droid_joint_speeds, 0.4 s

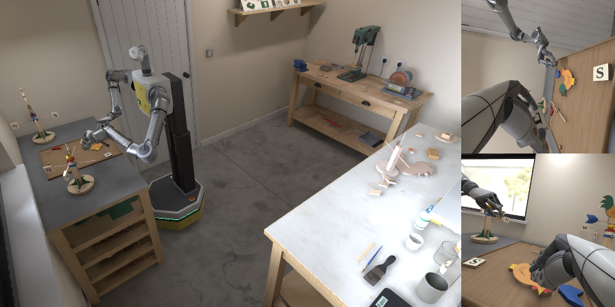R joints 11 81 -75 124 -75 -41 160, 402 -247 936, 40 50 -77, 89 -1 46, 0, tips 18 45 134, 26 55 136, 7 53 135, -11 45 65. L joints 39 47 -51 125 66 -36 -55, 570 4 1042, 59 -44 -68, 41 89 -22, 24, tips 15 -23 122, 17 -77 124, 7 -48 68, -11 -46 60. Torso joints 822. Base. Camera 750 1804 2081, -50 -63 -59, -78 62 0

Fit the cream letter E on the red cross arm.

[0.00, 0.00, 0.00, 0.00, 0.00, 0.00, 0.00, 1.00, 0.000, 0.000, 0.000, 0.000, 0.000, 0.000, 0.000, 0.000, 0.000, 0.000, 0.000, 0.000, -0.29, -0.05, 0.08, -0.08, -0.62, 0.55, -0.53, 0.91, 0.000, 0.000, 0.000, 0.000, 0.000, 0.000, 0.000, 0.000, 0.000, 0.000, 0.000, 0.000, 0.000, 0.000, 0.000, 0.000]
